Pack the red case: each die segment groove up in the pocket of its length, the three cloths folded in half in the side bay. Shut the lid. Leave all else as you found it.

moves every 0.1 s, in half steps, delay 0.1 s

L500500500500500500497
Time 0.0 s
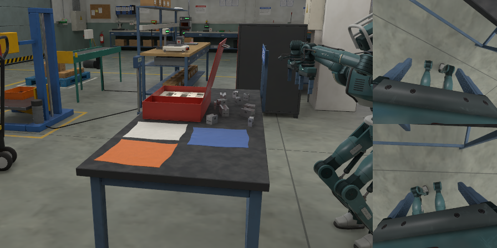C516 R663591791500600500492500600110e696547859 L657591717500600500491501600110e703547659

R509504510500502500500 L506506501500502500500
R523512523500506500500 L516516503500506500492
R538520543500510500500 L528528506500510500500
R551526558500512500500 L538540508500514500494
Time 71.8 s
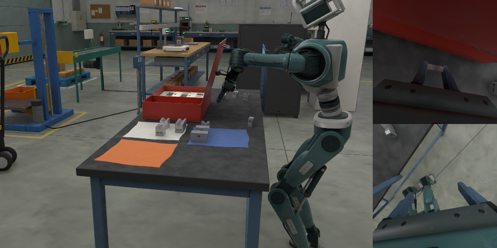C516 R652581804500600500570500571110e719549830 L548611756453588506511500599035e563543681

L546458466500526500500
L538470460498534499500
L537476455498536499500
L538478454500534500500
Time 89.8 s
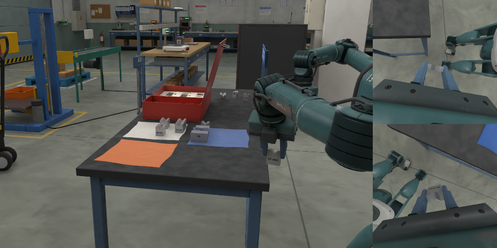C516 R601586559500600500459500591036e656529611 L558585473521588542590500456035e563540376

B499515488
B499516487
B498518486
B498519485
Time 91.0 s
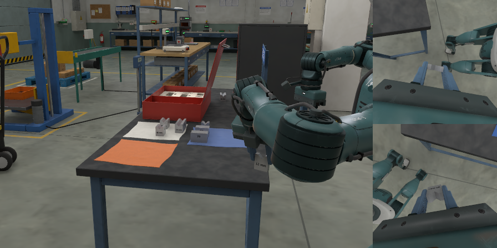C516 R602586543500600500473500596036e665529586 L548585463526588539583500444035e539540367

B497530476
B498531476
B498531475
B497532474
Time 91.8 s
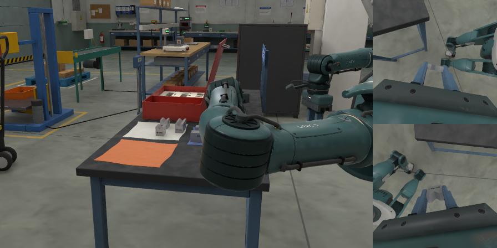C516 R601586525500600500487500599036e669529558 L536585455532588534574500432035e513540361

B497536470
B497537470
B497538470
B497539469
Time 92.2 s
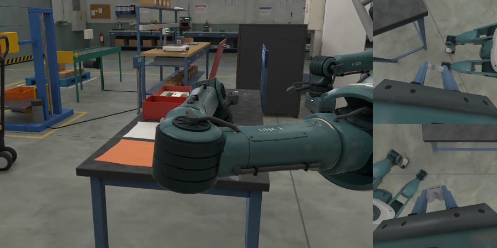C516 R600586515500600500496500600036e670529542 L528585450535588531567500426035e497540359

B497539469
B497540468
B497540468
B497541468
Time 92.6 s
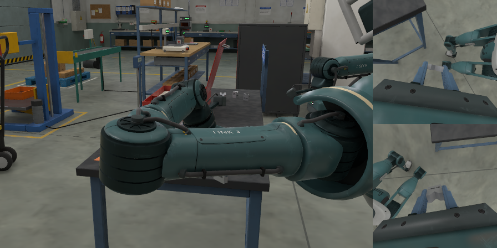C516 R597586504500600500506500600036e670529524 L519585447538588528560500420035e480540358

B496541467
B496541467
B497541467
B497542467
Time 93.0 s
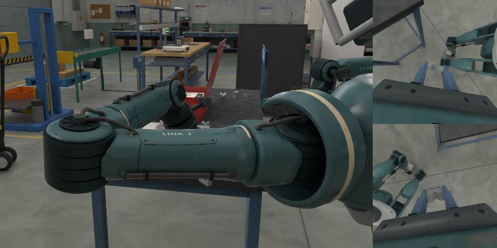C516 R593586494500600500514500599036e667529506 L511585444540588525553500415035e462540359

B497542466
B497542466
B497543466
B496543466
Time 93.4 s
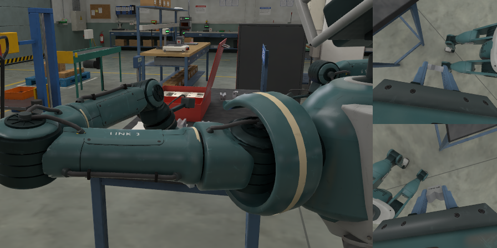C516 R587586482500600500525500597036e663529488 L500585441542588520543500410035e444540363

B496542466
B497542467
B497542467
B497542467
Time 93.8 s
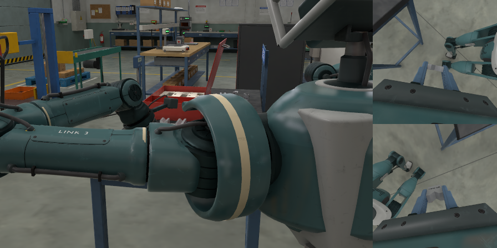C516 R581586472500600500535500594036e657529470 L490585440544588516534500406035e427540367

B497542466
B497541467
B496541467
B496541468
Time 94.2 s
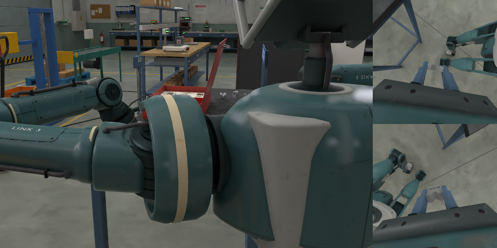C516 R574586463500600500544500590036e649529453 L480585440546588511524500403035e410540374

B497540468
B497539468
B497539468
B497539469
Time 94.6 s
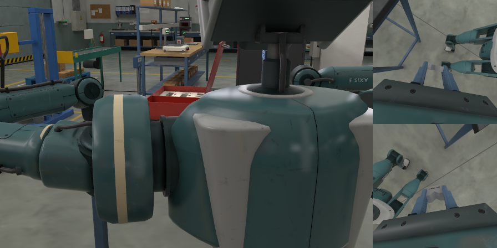C516 R566586455500600500552500585036e640529438 L471585441546588507515500401035e394540382

B497538470
B497538470
B497537471
B497536471
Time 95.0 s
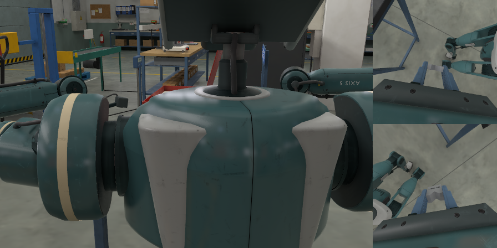C516 R558586447500600500560500580036e630529424 L462585442547588503506500400035e380540391

B497535472
B497534472
B497533474
B497533474
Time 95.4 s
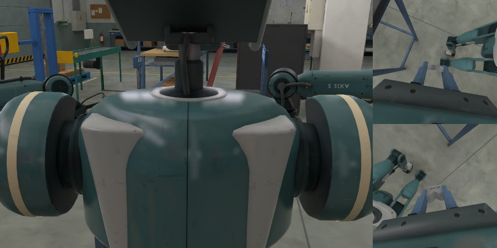C516 R550586441500600500566500575036e619529412 L453585445547588499497500400035e368540400

B497532475
B498531475
B498529476
B498528477
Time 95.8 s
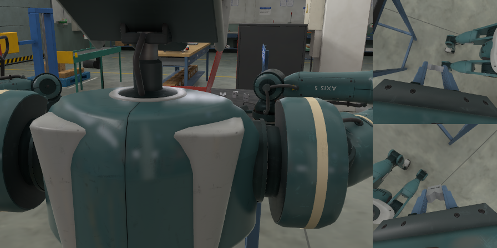C516 R542586437500600500572500569036e609529402 L446585447547588495490500401035e357540409

B497527478
B497527479
B497525480
B498524481
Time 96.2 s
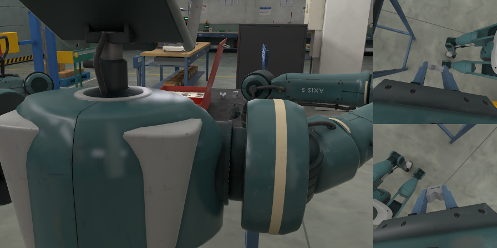C516 R535586433500600500576500565036e600529394 L440585450546588492483500401035e349540418

B498523482
B498522483
B498520484
B498519485
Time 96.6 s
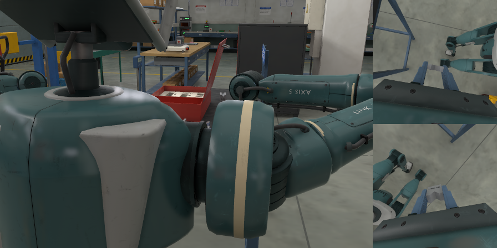C516 R529586430500600500580500560036e591529388 L435585452546588489478500402035e342540425

B499517486
B499516487
B499515488
B498514489
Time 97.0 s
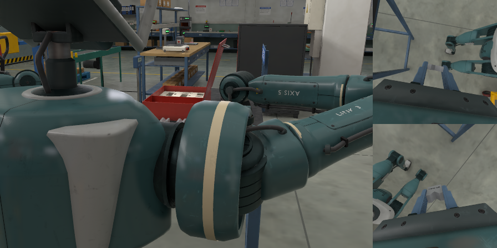C516 R524586429500600500582500557036e585529384 L431585455545588488474500403035e338540432

B498512490
B499511492
B499509493
B499508494
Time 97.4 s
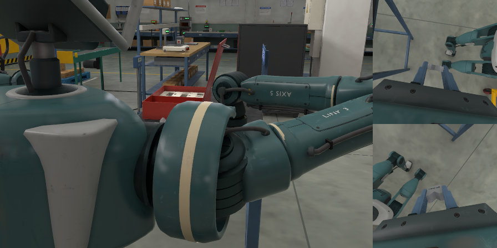C516 R521586427500600500584500554036e580529381 L429585456545588486471500404035e334540436

B499506495
B500505496
B500503497
B500502498
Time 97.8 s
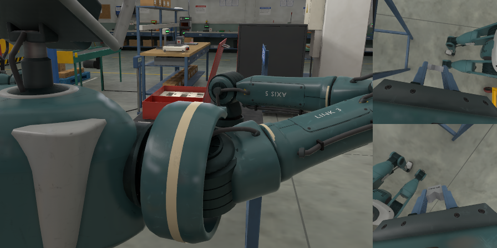C516 R519586427500600500585500553036e578529379 L428585457545588486470500405035e333540438

hold
B500501499
B500502498
B499504497
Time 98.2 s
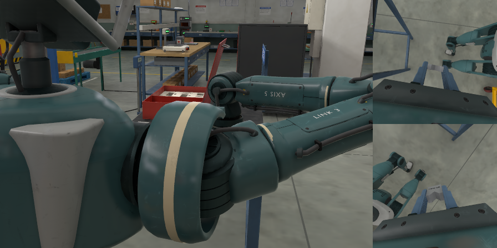C516 R519586427500600500585500553036e577529379 L427585457545588485469500405035e332540439

B499506496
B499508494
B499509493
B499510491
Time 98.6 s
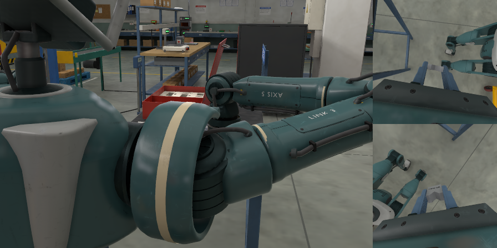C516 R517586426500600500586500552036e575529377 L426585458544588485468500405035e331540441

B499511490
B499513489
B499514489
B498516487
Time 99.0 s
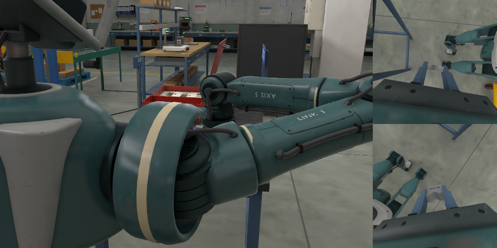C516 R514586425500600500587500549036e571529375 L424585459544588484465500406035e329540445

B498517486
B498518484
B498520483
B498521482
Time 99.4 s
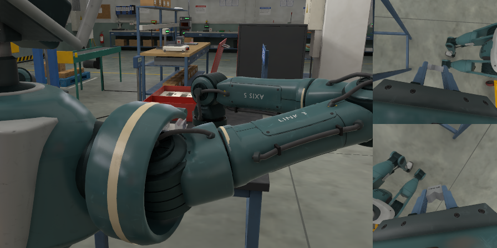C516 R510586424500600500589500545036e564529371 L421585462543588482461500408035e325540451

B498523482
B498524480
B498525479
B497526478
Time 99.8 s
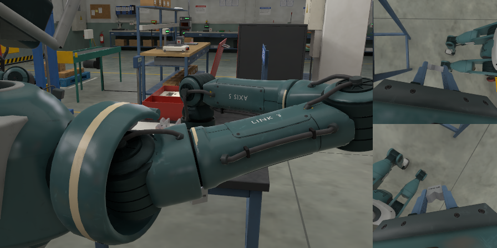C516 R504586423500600500591500541036e555529367 L418585465542588480457500410035e321540460

B497527477
B497529476
B498530476
B497531475
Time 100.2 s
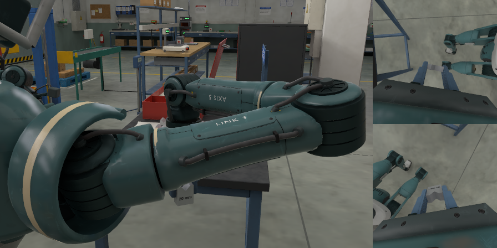C516 R497586421500600500594500535036e543529362 L414585469541588477451500413035e316540471

B497531473
B497532472
B497534472
B497535472
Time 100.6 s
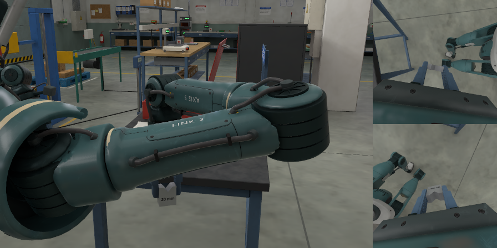C516 R487586420500600500596500527036e530529358 L408585475539588473444500417035e312540484

B497536471
B497536470
B497537469
B497537468
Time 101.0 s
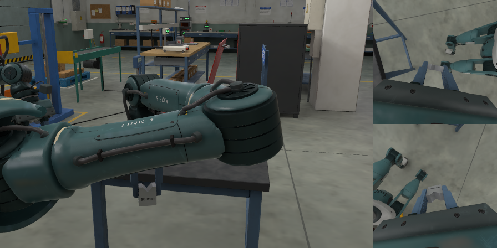C516 R477586420500600500598500518036e514529354 L403585482536588470437500423035e308540499

B497538468
B496539468
B496540467
B497540466
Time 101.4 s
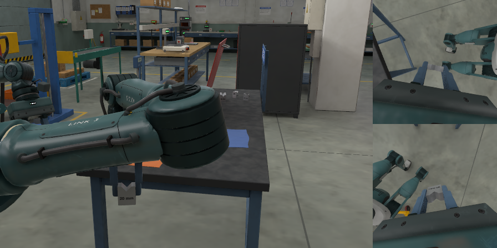C516 R467586421500600500600500509036e497529352 L399585489533588467430500429035e306540516

B497540466
B497541466
B496542466
B496542465
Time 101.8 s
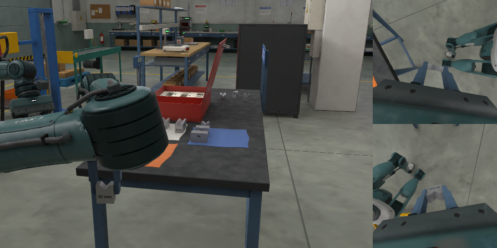C516 R456586423500600500600500499036e479529351 L395585498530588464423500437035e305540534

B497541465
B497542465
B497542465
B496542465
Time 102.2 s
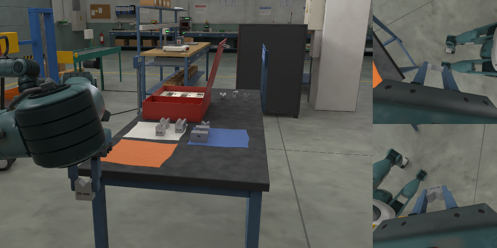C516 R444586426500600500599500488036e460529352 L392585507526588461417500445035e306540552

B496542465
B496542465
B497542465
B497542465
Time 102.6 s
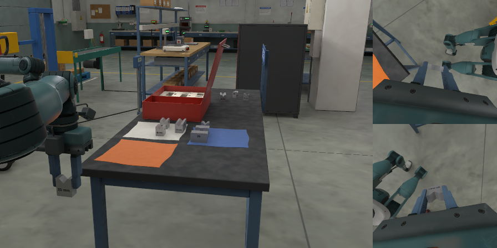C516 R433586431500600500598500478036e441529356 L389585517521588458411500454035e309540570

B497542465
B496542465
B496541466
B496541466
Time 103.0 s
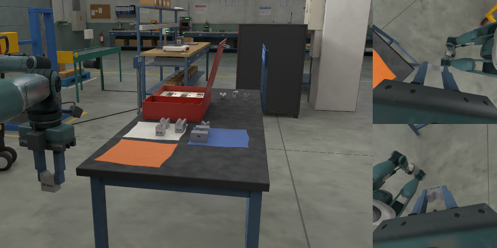C516 R424586436500600500595500469036e423529361 L388585525518588456407500462035e314540588

B497540466
B497540467
B497539467
B497539468
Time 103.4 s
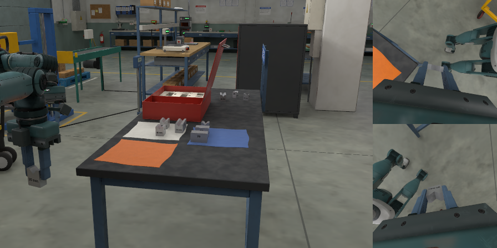C516 R413586443500600500591500458036e406529367 L388585536512588455404500473035e320540604

B497538468
B496538469
B496537469
B497536470
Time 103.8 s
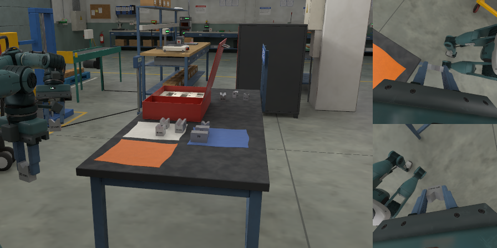C516 R405586450500600500587500450036e390529375 L389585545508588454402500482035e328540620

B497535471
B497534471
B497534472
B497533473
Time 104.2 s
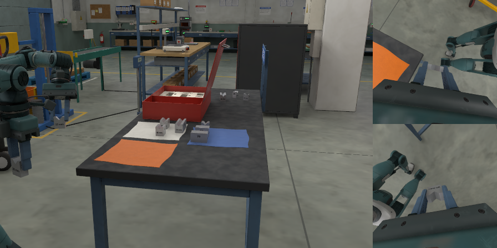C516 R398586457500600500582500442036e377529384 L390585553504588453400500491035e336540633

B497531474
B497530475
B498529475
B498529476
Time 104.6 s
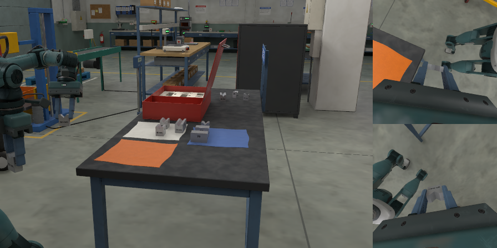C516 R392586463500600500577500436036e365529393 L392585560500588453400500499035e344540644

B497527477
B497526479
B498525480
B498524481
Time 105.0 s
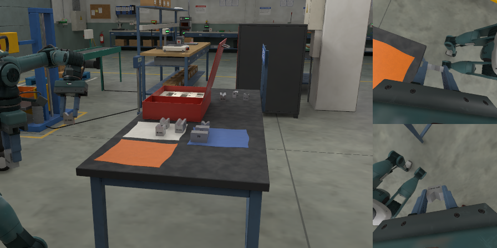C516 R387586470500600500572500431036e356529401 L394585566497588453400500506035e352540653

B498522481
B498520482
B498519484
B498518485
